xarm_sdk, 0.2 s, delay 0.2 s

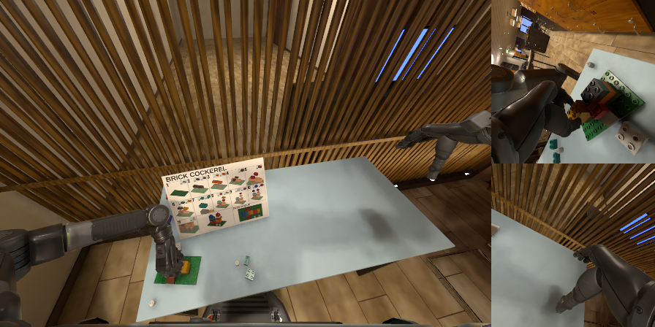R 393 -471 444, 0 0 -100, 100 0 0, 96, tips 15 -12 123, 21 106 124, 4 106 125, -13 107 122, -28 104 102. L 220 241 63, -3 -40 -91, 100 -5 -1, 14, tips 14 -28 124, 15 -67 125, 7 -45 63, -10 -43 56, -22 -42 51. Base. Head 0 46. Camera 70 -3 760, 70 0 -72, 0 -100 0
right.set_servo_cartesian([393.5, -470.9, 444.0, -180.0, 0.0, 90.0])
right.set_gripper_position(850)
right.move_thumb(15.0, -12.0, 123.1)
right.move_index(21.1, 105.6, 124.2)
right.move_middle(4.0, 106.3, 125.3)
right.move_ring(-12.5, 106.7, 121.6)
right.move_little(-28.1, 104.4, 102.2)
left.set_servo_cartesian([219.5, 240.7, 62.8, -179.5, 23.8, 87.1])
left.set_gripper_position(120)
left.move_thumb(13.6, -27.6, 123.6)
left.move_index(14.9, -67.1, 125.1)
left.move_middle(6.5, -45.3, 63.3)
left.move_ring(-10.3, -42.7, 56.5)
left.move_little(-21.9, -41.9, 51.1)
base.move(0.0, 0.0, 0.0)
head.move(0.0, 45.9)

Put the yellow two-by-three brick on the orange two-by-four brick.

right.set_servo_cartesian([393.6, -469.7, 444.4, -179.9, 0.0, 90.0])
left.set_servo_cartesian([219.5, 241.9, 59.8, -179.6, 23.3, 86.9])
left.set_gripper_position(0)
left.move_thumb(16.6, -50.1, 116.5)
left.move_index(18.7, -43.7, 117.2)
left.move_middle(6.5, -44.6, 62.7)
left.move_ring(-10.4, -42.7, 55.5)
left.move_little(-21.5, -41.9, 51.0)
base.move(0.1, 0.0, 0.0)
head.move(-0.1, 45.9)
